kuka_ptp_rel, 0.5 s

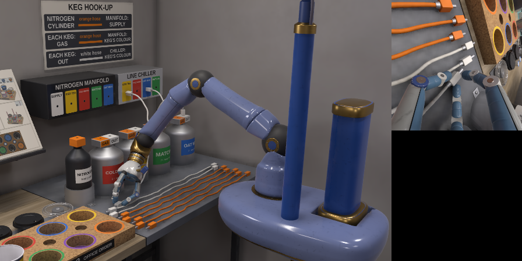R joints -1 57 8 86 49 54 -71, 553 230 22, -12 68 -72, 78 51 35, 24, tips 0 -20 146, 17 10 147, -18 10 147. Torso joints 582. Base. Camera -568 1346 702, 56 -79 -26, -81 -58 2

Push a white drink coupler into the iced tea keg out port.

PTP_REL {A1 0.01, A2 -0.05, A3 0.01, A4 0.07, A5 0.01, A6 -0.03, A7 -0.03}
GRIP(3.3)
SET_thumb({thumb_x 0.0, thumb_y 11.0, thumb_z -3.6})
SET_index({index_x -13.3, index_y -7.1, index_z -4.4})
SET_middle({middle_x 12.6, middle_y -7.5, middle_z -3.9})
